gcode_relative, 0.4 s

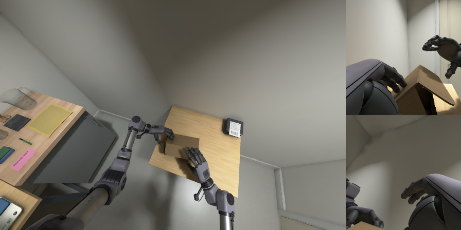R 355 -44 201, 60 72 -35, 41 9 91, 90, tips 15 -6 124, 25 99 125, 5 99 125, -15 99 122, -38 94 107. L 440 98 138, -39 -63 -67, -45 77 -46, 70, tips 15 -4 124, 24 -89 126, 5 -90 125, -15 -90 122, -36 -86 110. Base. Head 12 60. Camera 225 14 875, 49 10 -87, 21 -98 0

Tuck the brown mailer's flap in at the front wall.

T1 G91 G1 X35.1 Y4.5 Z-24.8 A0.0 B0.0 C0.4 S90.3
T2 G91 G1 X-1.0 Y-0.1 Z0.2 A0.0 B0.0 C0.0 S68.1
